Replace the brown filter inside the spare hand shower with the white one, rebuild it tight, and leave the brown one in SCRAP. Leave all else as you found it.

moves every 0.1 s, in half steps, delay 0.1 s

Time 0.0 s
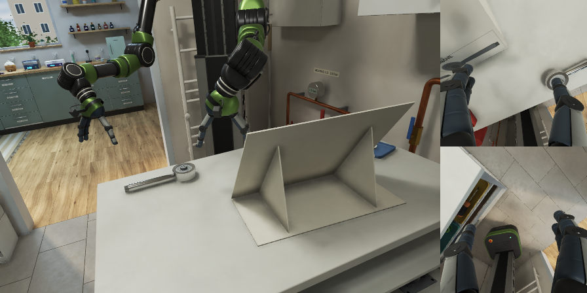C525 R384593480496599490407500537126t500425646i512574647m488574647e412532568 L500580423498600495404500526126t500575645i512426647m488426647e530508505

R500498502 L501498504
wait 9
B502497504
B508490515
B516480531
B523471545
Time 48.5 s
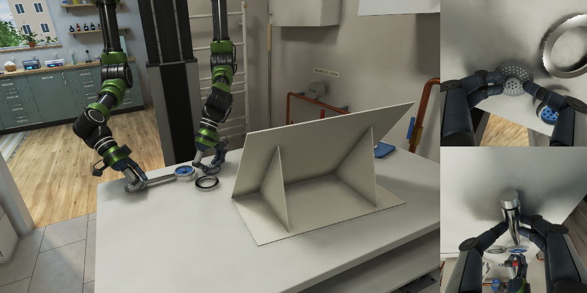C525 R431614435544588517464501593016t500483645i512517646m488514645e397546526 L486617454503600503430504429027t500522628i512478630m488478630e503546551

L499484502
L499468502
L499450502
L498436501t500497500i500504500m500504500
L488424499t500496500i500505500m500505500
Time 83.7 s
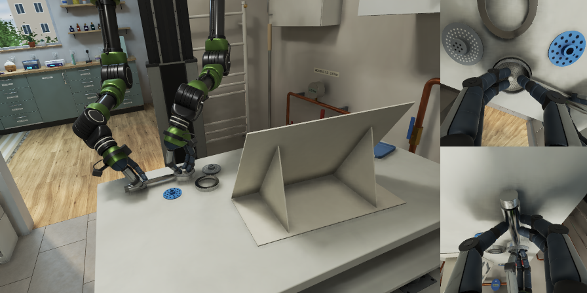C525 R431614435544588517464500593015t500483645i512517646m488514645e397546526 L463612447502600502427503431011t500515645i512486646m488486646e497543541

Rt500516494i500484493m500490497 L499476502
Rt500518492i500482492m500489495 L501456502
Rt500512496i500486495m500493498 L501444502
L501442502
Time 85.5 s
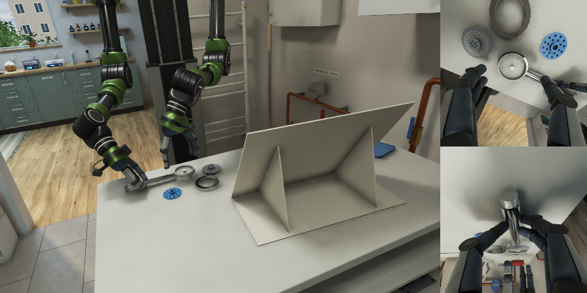C525 R431614435544588517464500593016t500483645i512517646m488514645e397546526 L463600447502600502427503431105t500563649i512440650m488440651e497543542

hold
hold
Rt500512495i500486494 L497500487t500492500i500509500m500508500
L493500467t500488500i500512500m500512500
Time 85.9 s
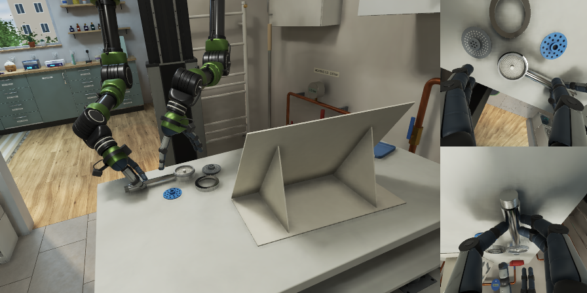C525 R431614435544588517464500593016t500483645i512517646m488514645e397546526 L463600447502600502427503431126t500575646i512427647m488427647e497543542

L486500440501498498500t500489500i500512500m500511500
L481500422t500490499i500511499m500510499
L476500408501498498500t500489500i500511500m500510500
L477500406501498498500t500489500i500512500m500510500
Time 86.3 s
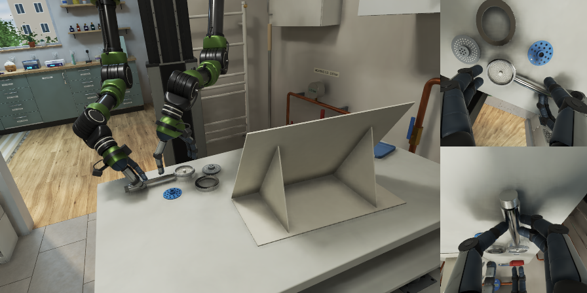C525 R431614435544588517464500593016t500483645i512517646m488514645e397546526 L461600437503600503428504431100t500560646i512443646m488442647e494540534

Rt500514495i500485494 L479498419t500488500i500513498m500511500
Rt500516494i500484493m500491497 L486498440500498500500t500489497i500512494m500511498
Rt500518492i500482492m500489496 L491498466t500489492i500513488m500511493
Rt500519492i500481492m500488496 Lt500487485i500512486m500512487
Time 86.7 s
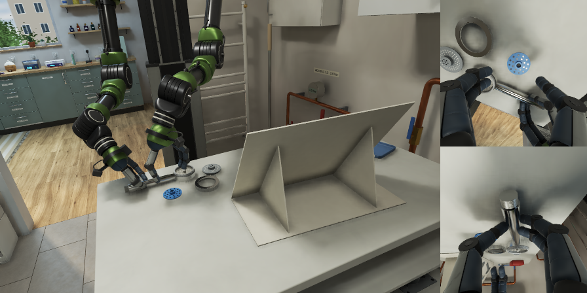C525 R431614435544588517464500593015t500483645i512517646m488514645e397546527 L457600425504600504429505430070t500545644i512460642m488456646e490532519

Lt500488487i500511490m500512486
Rt500513495i500486494m500492497 Lt500489492i500510496m500511491
Rt500512496m500493498 Lt500489497i500510499m500510496
Lt500490499i500511500m500509499
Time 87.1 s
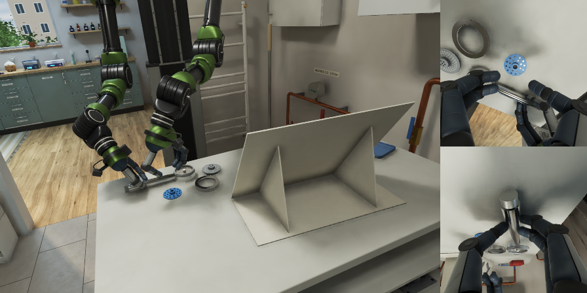C525 R431614435544588517464500593015t500483645i512517646m488514645e397546527 L457600423503600503429505430040t500530630i512474631m488471631e490530517

Lt500492500i500505500m500511500
Rt500514495m500492497 Lt500495500i500505500m500506500
Rt500513496m500493498 Lt500495500m500505500
Lt500497499i500503499m500501499
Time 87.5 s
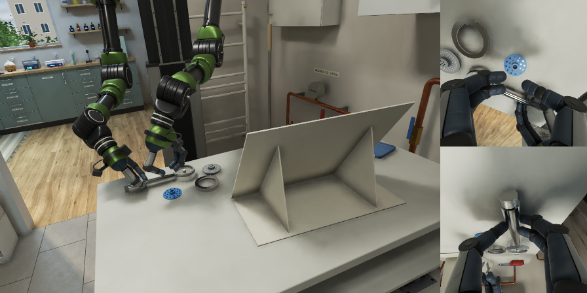C525 R431614435544588517464500593016t500483645i512517646m488514645e397546527 L457600423503600503429505430021t500520630i512482631m488481631e490530517

Lt500498500i500501500m500502500
Rt500515494i500485494m500491497 Lm500501500
Rt500517493i500483493m500490496 Lm500501500
Rt500519491i500482492m500488495
Rt500516493i500484493m500490496
Rt500517493i500482493m500489496
Rt500518492i500481492m500488495
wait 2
Rt500513495i500485494m500492497
Rt500512496i500486495m500493498
Rt500513495i500485494m500492497
Rt500516494i500484493m500490497
Rt500514494m500492497
Rt500512496i500486495m500493498
hold
Rt500514495i500485494m500492497
Rt500516493i500484493m500490496
Rt500518492i500482492m500489495
Rt500519492i500481492m500488496
Rt500512496i500486495m500493498 L501510502
Rt500513495i500485494m500492497 L500530500
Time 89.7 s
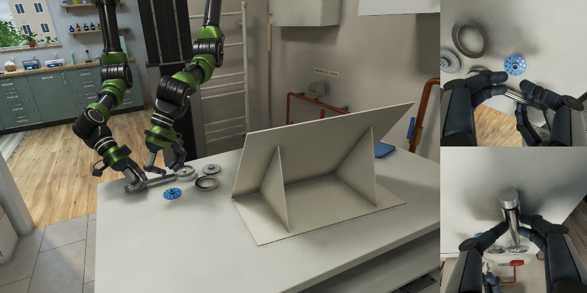C525 R431614435544588517464500593015t500483645i512517646m488514645e397546527 L457600423503600503429505430017t500518630i512483631m488483631e490530517

Rt500515494i500484493m500490497 L500552500
Rt500514495i500485494m500492497 L498568499
Rt500512496i500486495m500493498 L499574502
Rt500515494i500484493m500491497 L499568502
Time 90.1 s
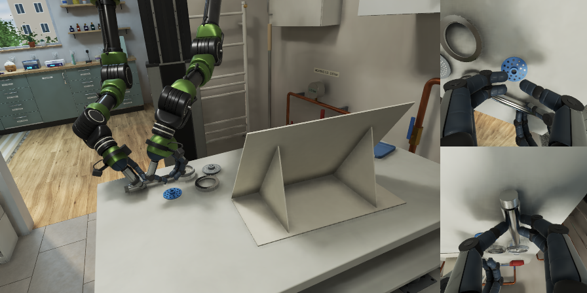C525 R431614435544588517464500593016t500483645i512517646m488514645e397546527 L457609423503600504429505430017t500518630i512483631m488483631e489528515

Rt500517493i500483493m500490496 L501556502
Rt500519492i500481492m500488496 L501538502
L501522502
hold
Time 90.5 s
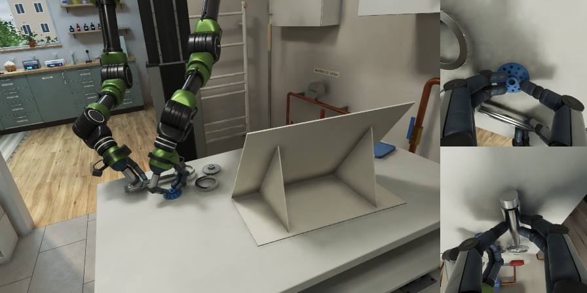C525 R431614435544588517464500593015t500483645i512517646m488514645e397546527 L457618423503600503429505430017t500518630i512483631m488483631e488524509

Rm500488495 L501502504
Rt500516493i500483493m500490496
Rt500518493i500482493m500489496 Lt500495500i500505500m500505500
Rt500512496i500486495m500493498
Rt500513495i500485494m500492497 Lt500495500i500505500m500505500
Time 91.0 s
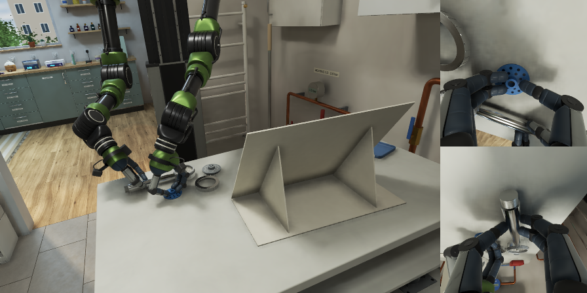C525 R431614435544588517464500593015t500483645i512517646m488514645e397546527 L457619423503600503429505430012t500515629i512486631m488485631e487523508

Rt500516494i500484493m500491497 Lt500496501m500499500
Rt500518492i500482492m500489495 Lt500499500i500501499m500502499
Rt500512496i500486495m500493498 Lt500500499
Rt500513495i500485494m500492497
hold
Rt500516494i500484493m500490497
Rt500518493i500482492m500489496
Rt500519492i500481492m500488496
Rm500488495
L501496502
L501490502
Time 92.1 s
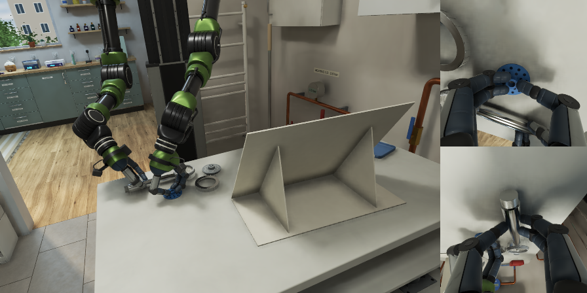C525 R431614435544588517464500593015t500483645i512517646m488514645e397546527 L457619423503600503429505430008t500513629i512487631m488487631e487523508

L501480502
L501458502
L503438505
L502414507
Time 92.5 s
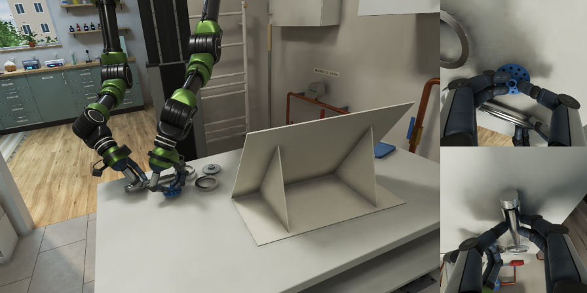C525 R431614435544588517464500593015t500483645i512517646m488514645e397546527 L457615423503600503429505430009t500513629i512487631m488487631e488525510

L504406514
Rt500516493i500483492m500490496 L513422541
Rt500512496i500486495m500493498 L522448575
Rt500514495i500484494m500491497 L530476606
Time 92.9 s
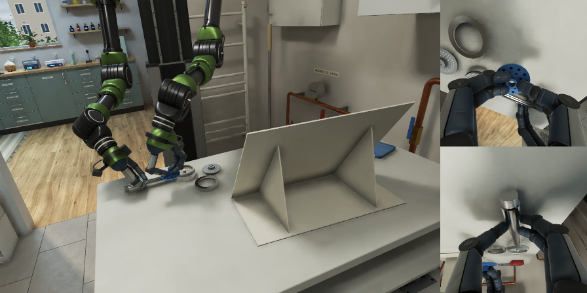C525 R431614435544588517464500593015t500483645i512517646m488514645e397546527 L458601428503600503429504430008t500513629i512487631m488487631e491534522

Rt500517493i500483493m500490496 L534492622502502501500
Rt500519492i500481492m500488496 L532500609
Rt500513495i500485494m500492497 L524502586
Rt500512496i500486495m500493498 L514502552
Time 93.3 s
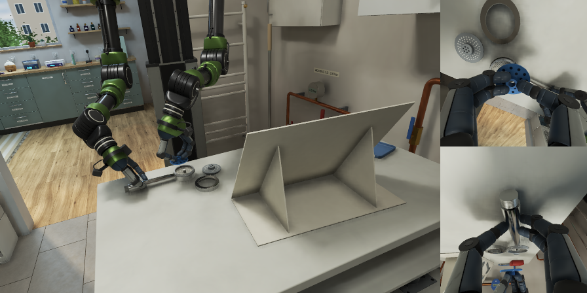C525 R431614435544588517464500593015t500483645i512517646m488514645e397546527 L462600443503600503428504431008t500513629i512487631m488487631e495541536

hold
Ri500486494
Rt500513495i500485494m500492497
Rt500515494i500483493m500490497
Rt500517493i500482492m500489496 L501498502
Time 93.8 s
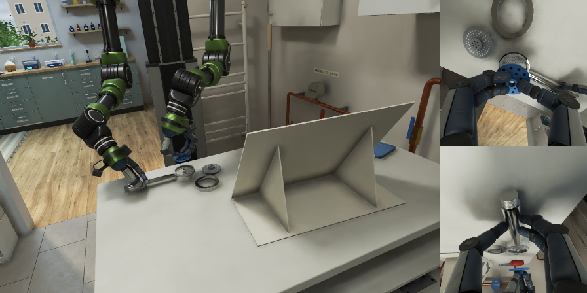C525 R431614435544588517464500593015t500483645i512517646m488514645e397546526 L464600448503600504428505431008t500513629i512487631m488487631e497543542

Rt500518492i500481492m500488495
hold
Rt500516494i500483493m500490496
Rt500517493i500482492m500489496
Rt500518492i500481491m500488495
hold
Rt500516494i500483493m500490496 L501508502501500496500
Rt500512496i500486495m500493498 L502526501504500493500
L500544500507500490500
Rt500513495i500485494m500492497 L500554500510500486500
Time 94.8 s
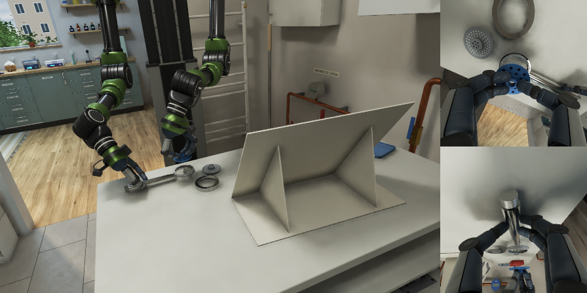C525 R431614435544588517464500593016t500483645i512517646m488514645e397546526 L464603448505600505428507431008t500513629i512487631m488487631e496543540

Rt500512495i500486494m500493497 L499552502510500488500
Rt500514494i500484493m500491497 L499540502
Rt500517493i500482492m500490496 L501526502
Rt500519492i500481491m500488495 L500514500
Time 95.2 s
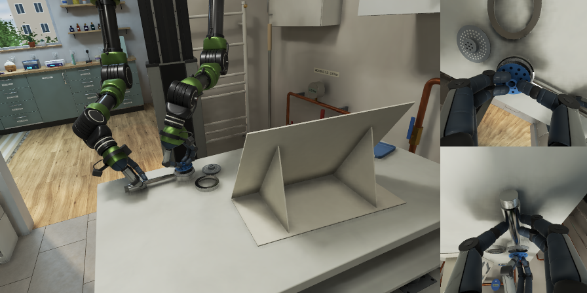C525 R431614435544588517464500593015t500483645i512517646m488514645e397546526 L464611448511599510429515431008t500513629i512487631m488487631e494541537

Ri500481492 L500508500497500503500
Rt500513495i500485494m500492497 L500506500492500508500
Rt500512496i500486494m500493498 L501508502488500511500
Rt500513495i500485494m500492497 L503512503488500513500
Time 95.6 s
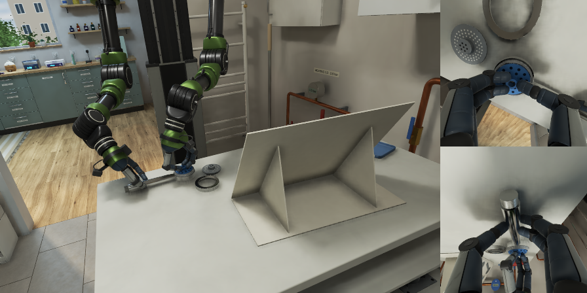C525 R431614435544588517464500593015t500483645i512517646m488514645e397546526 L464612447510599509429513431008t500513629i512487631m488487631e494541537

Rt500515494i500483493m500490497 L503510503491500510500
Rt500514495i500484494m500492497
Rt500512496i500486495m500493498 L501504502
hold
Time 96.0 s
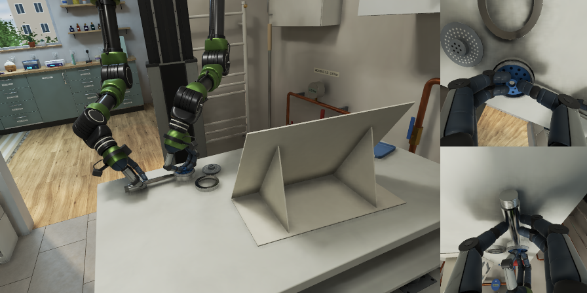C525 R431614435544588517464500593015t500483645i512517646m488514645e397546526 L464614447504600503428505431009t500513629i512488630m488487631e496543540

Rt500513495i500485494m500492497
Rt500516494i500483493m500490497
Rt500518493i500482492m500489496
Rt500519492i500481491m500488495
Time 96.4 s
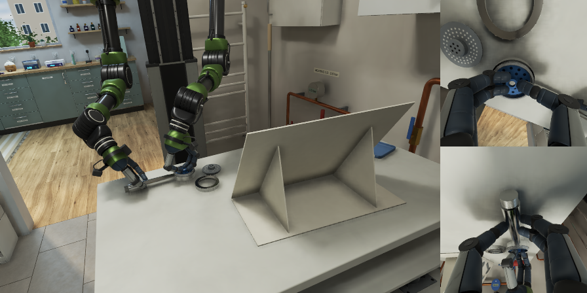C525 R431614435544588517464500593016t500483645i512517646m488514645e397546526 L464614447504600503428505431009t500513629i512488630m488487631e496543540

Lm500501499
Ri500481492 Lm500501500
Lt500501500i500499500m500499500
Lt500503500i500497500m500498500
Rt500516493i500483492m500490496 Lt500504500i500496500m500496500
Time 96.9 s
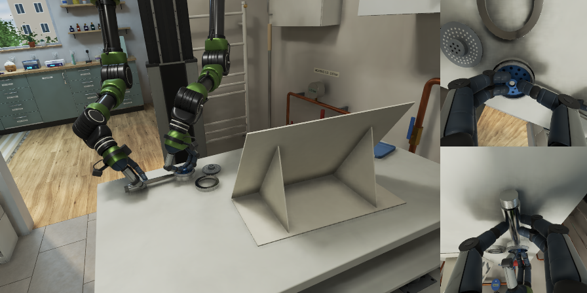C525 R431614435544588517464500593015t500483645i512517646m488514645e397546526 L464614447504600503428505431009t500513629i512487630m488487631e496543540

Rt500518492i500481492m500488495 Li500497500m500497500
Lt500501500
Rt500513495i500485494m500492497
Rt500514495i500484494m500491497 L499496502m500499500
Rt500516494i500483493m500490497 L499484502
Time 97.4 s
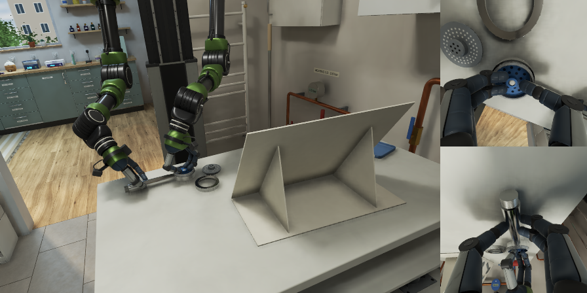C525 R431614435544588517464500593015t500483645i512517646m488514645e397546526 L464614447504600503428505431016t500517629i512484630m488483631e496543540

Rt500518492i500481491m500488495 L499468502
L501442502t500501500
L507424504t500505500i500496500m500496500
Rt500513495i500485494m500492497 L534428512t500508500i500492500m500493499
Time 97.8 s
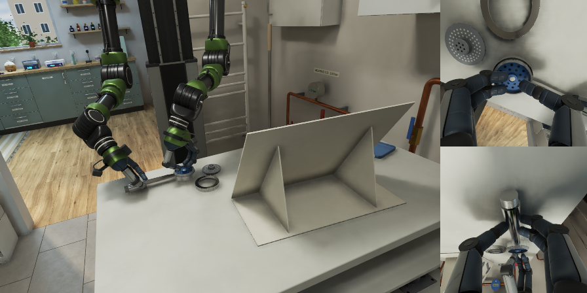C525 R431614435544588517464500593015t500483645i512517646m488514645e397546526 L464610447504600503428505431016t500517629i512484630m488483631e496543541

Rt500512496i500486495m500493498 L564446522499498502500
L595470531m500496500
Rt500514495i500484494m500491497 L610488537501496502500
Rt500517493i500482492m500489496 L599496532
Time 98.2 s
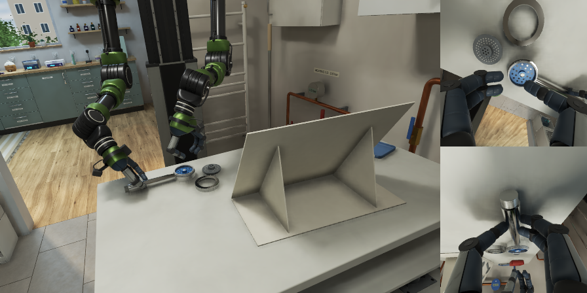C525 R431614435544588517464500593016t500483645i512517646m488514645e397546526 L472601450503600502429504430031t500524629i512476631m488476630e499545546

Rt500515494i500483493m500491497 L578500526500496500500
Rt500513495i500485494m500492497 L547500517
hold
Rt500515494i500483493m500490497
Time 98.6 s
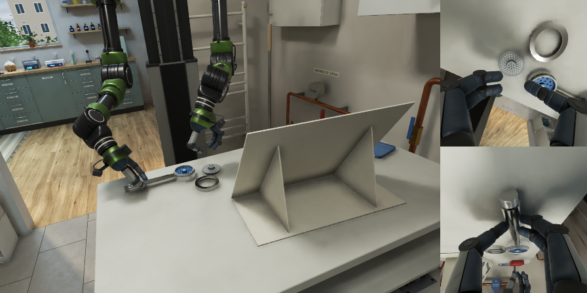C525 R431614435544588517464500593015t500483645i512517646m488514645e397546526 L485600454502600503430503429032t500525629i512476631m488476631e503546552

Rt500512496i500486495m500493498
hold
Rt500514495i500484494m500491497
Rt500517493i500482492m500490496
Rt500519492i500481491m500488495
hold
Rt500513495i500485494m500492497
Rt500514495i500484494m500491497
Rt500517493i500483493m500490496
Rt500519492i500481492m500488495 L499510502
Rt500516494i500483493m500490497 L499530502
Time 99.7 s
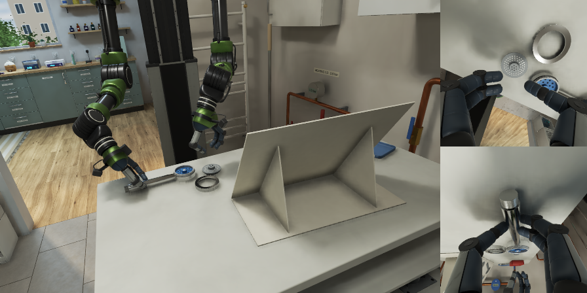C525 R431614435544588517464500593015t500483645i512517646m488514645e397546526 L486600454503600503430504429032t500525629i512476631m488476631e503546552

Rt500513495i500485494m500492497 L499550502
Rt500515494i500483493m500491497 L500566500
Rt500518493i500482492m500489496 L502568501
Rt500519492i500481492m500488495 L501564502501500498500
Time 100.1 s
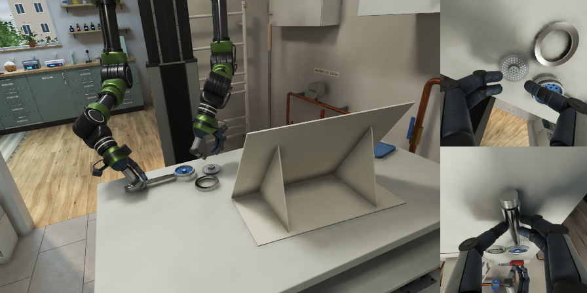C525 R431614435544588517464500593015t500483645i512517646m488514645e397546526 L486607454503600503430504429032t500525629i512476631m488476631e503546552

L501552502
L499536502
L499520502
hold
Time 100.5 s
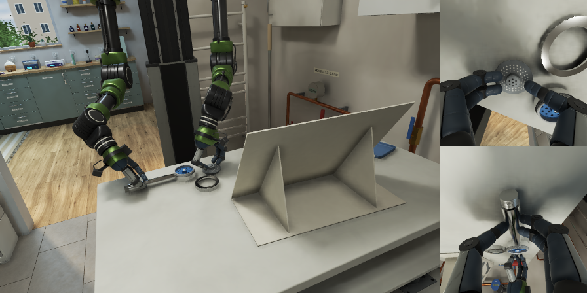C525 R431614435544588517464500593015t500483645i512517646m488514645e397546526 L486616454503600504430505429032t500525629i512476631m488476631e503546550

hold
Rt500513495i500485494m500492497 Lt500501501
Rt500512496i500486495m500493498 Lt500493501i500508500m500508500
Lt500500501i500501500m500501500
Rt500514495i500484494m500491497 Lt500497499i500503499m500503499
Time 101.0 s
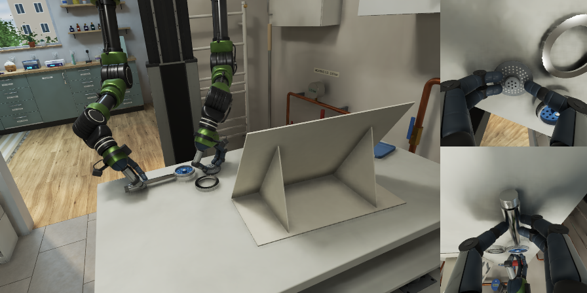C525 R431614435544588517464500593015t500483645i512517646m488514645e397546526 L486617454503600503430505429029t500523629i512477631m488477631e503546550

Rt500517493i500482492m500489496 Lt500497499i500502499m500502499
Rt500519492i500481492m500488495 Li500503499m500504499
hold
Lt500498500i500502500
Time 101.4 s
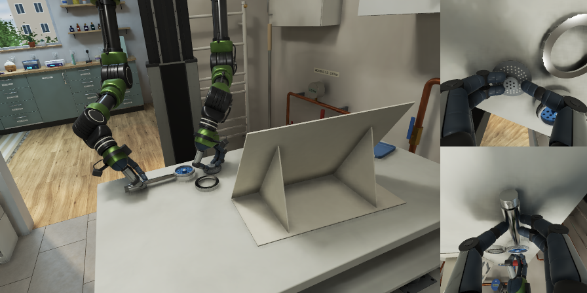C525 R431614435544588517464500593015t500483645i512517646m488514645e397546526 L486617454503600503430505429021t500519628i512481630m488481630e503546550

Li500502500m500502500
Li500502500
Lt500498500i500502500m500502500
hold
L499494502i500502499m500502499
L499484502i500503499m500503499
L501464502t500498499
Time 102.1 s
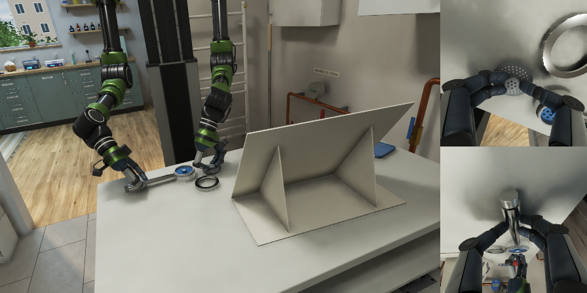C525 R431614435544588517464500593015t500483645i512517646m488514645e397546526 L486617454503600503430505429017t500517629i512483630m488483630e503546550

L502442501
L500422500
L492412500t500497499
Rt500513495i500485494m500492497 L465428492500502500500
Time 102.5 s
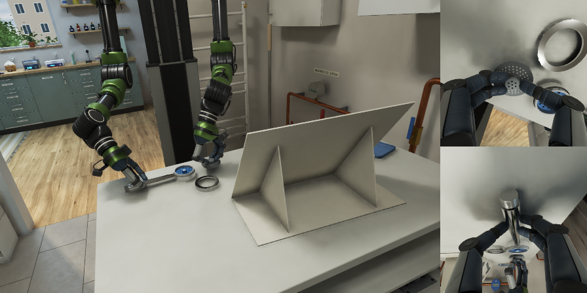C525 R431614435544588517464500593015t500483645i512517646m488514645e397546526 L486610454503600503430505429016t500517629i512483630m488483630e503546551

Rt500514495i500484494m500491497 L434452483501504502500
Rt500516493i500483492m500490496 L406476473
Rt500512496i500486494m500493498 L392490470501504502500
Rt500514495i500484494m500491497 L404496473500504500500
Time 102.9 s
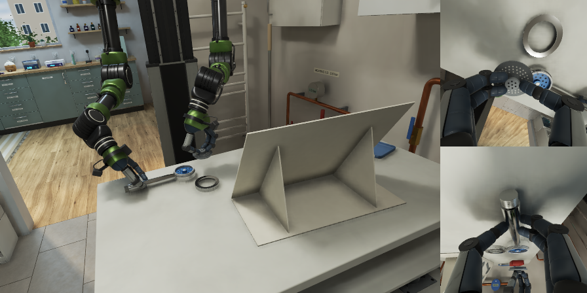C525 R431614435544588517464500593015t500483645i512517646m488514645e397546526 L478601452503600503429504430016t500517629i512483630m488483630e501545548

Rt500516494i500483493m500490496 L425498479
Rt500519492i500481492m500488495 L455498489
hold
hold
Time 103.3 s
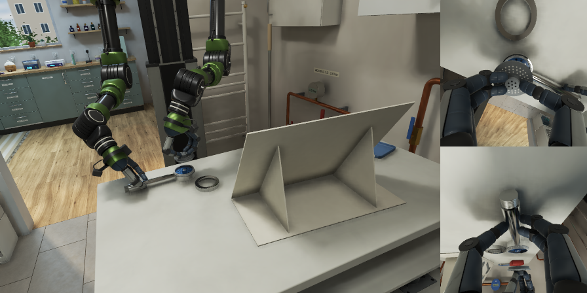C525 R431614435544588517464500593015t500483645i512517646m488514645e397546526 L464600448503600504428505431016t500517629i512483630m488483630e497543542

Rt500518492
hold
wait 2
L499512502505500495500
L498526499509500490500
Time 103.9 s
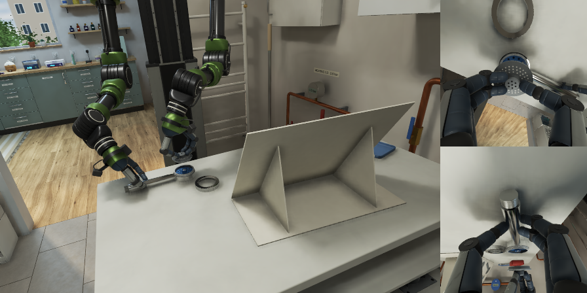C525 R431614435544588517464500593015t500483645i512517646m488514645e397546526 L464600448503600503428505431016t500517629i512483630m488483630e497543542

Rt500516494i500483493m500490496 L498540499515500483500
Rt500512496i500486494m500493497 L498544501518500480500
Rt500514495i500484494m500491497 L499540502516500482500
Rt500516493i500482492m500489496 L499530502512500487500
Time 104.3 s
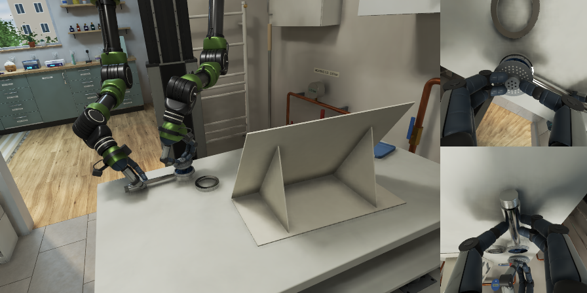C525 R431614435544588517464500593015t500483645i512517646m488514645e397546526 L463607448513598513429518432016t500517629i512483630m488483630e494541535

Rt500518492i500481491m500488495 L499520502507500491500
L498510499
Ri500481492 L496504499
L497500497499500502500
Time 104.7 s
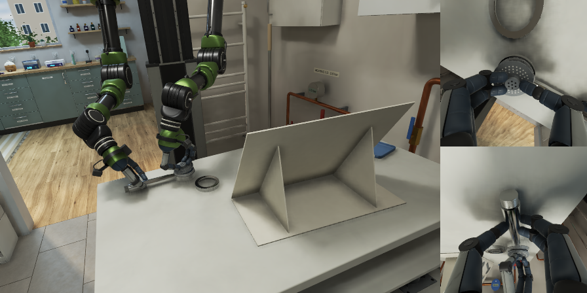C525 R431614435544588517464500593015t500483645i512517646m488514645e397546527 L463610448517597516430523433016t500517629i512483630m488483630e492539532

L499502498494500507500
L502504501488500513500
L503506505482500518500
L504506507480500519500
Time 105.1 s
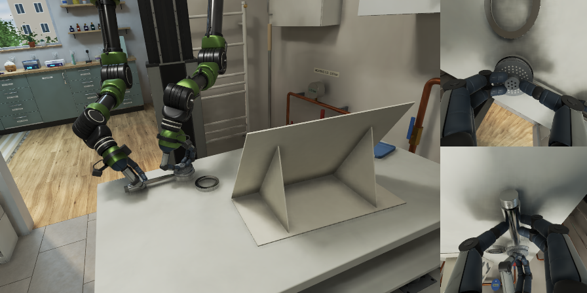C525 R431614435544588517464500593015t500483645i512517646m488514645e397546526 L463611447513598512429518432016t500517629i512483630m488483630e493540534

Rt500516494i500483493m500490496 L505506505482500518500
Rt500517493i500482492m500489496 L505504505488500513500
Rt500512496i500486494m500493498
hold
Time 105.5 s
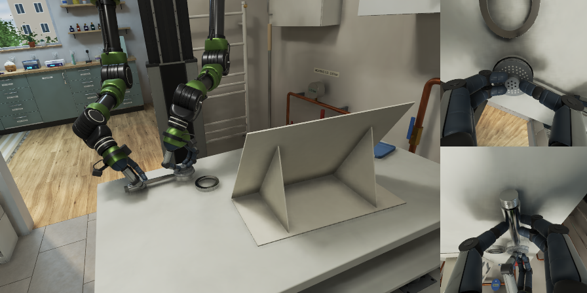C525 R431614435544588517464500593015t500483645i512517646m488514645e397546526 L463612447504600504428505431016t500517629i512483630m488483630e496543540

Rt500513495i500485494m500492497
Rt500515494i500483493m500490496
Rt500517493i500481492m500488496
Rt500518492m500488495
Lt500499499i500501500m500501500
Lt500500501i500501500m500501500
Lt500502500i500498500m500498500
Lt500503500i500497500m500497500
Lt500504500i500496500m500496500
Lt500505500i500496500m500496500
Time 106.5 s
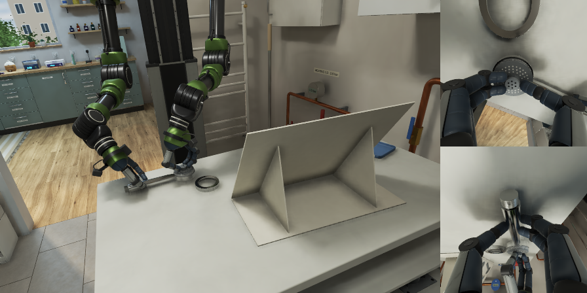C525 R431614435544588517464500593015t500483644i512517646m488514645e397546526 L463612447503600503428504431019t500518629i512481630m488482630e496543541

Lt500506501m500497500
Lt500506501i500498500m500498500
hold
Rt500515494i500483493m500490496
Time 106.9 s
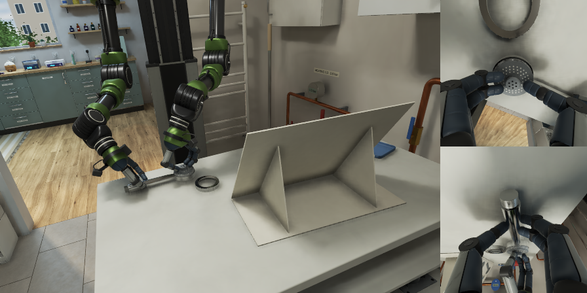C525 R431614435544588517464500593015t500483644i512517646m488514645e397546526 L463612447503600503428504431028t500523629i512478630m488478631e496543541

Rt500517493i500482492m500489496 L501494502
Rt500518493i500481492m500488496 L501480502t500502501
L505458497t500501501
L513432491t500499500
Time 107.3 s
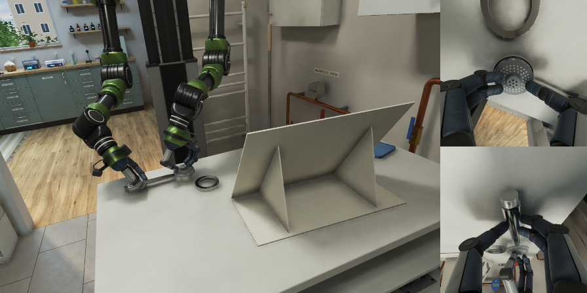C525 R431614435544588517464500593015t500483645i512517646m488514645e397546526 L463610448503600503428504431032t500526630i512477630m488477631e496543541

L529430479t500507500i500490500m500490500
L550448464498498501500t500516512i500482512m500482512
L568474451497496503500t500523516i500480515m500479515
L584490437495496505500t500518512i500479512m500479512
